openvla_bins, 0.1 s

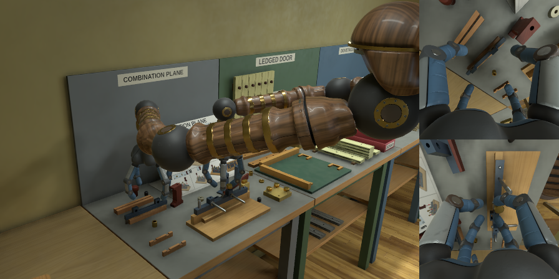R 50 162 1395, 0 94 33, -4 33 -94, 42, tips 0 -31 178, 33 -6 179, -1 31 179, -30 0 179. L -210 175 1343, -1 94 33, 73 -22 65, 129, tips 0 75 179, 74 0 179, 0 -74 179, -74 0 179. Base. Camera 728, 1 -94 -33

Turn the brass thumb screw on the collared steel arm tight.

130 131 122 128 128 128 55 128 128 128 128 128 128 129 129 128 128 128 128 128 128 128 128 128 128 168 128 128 128 128 128 128 128 128 128 128 128 128 128 128 128
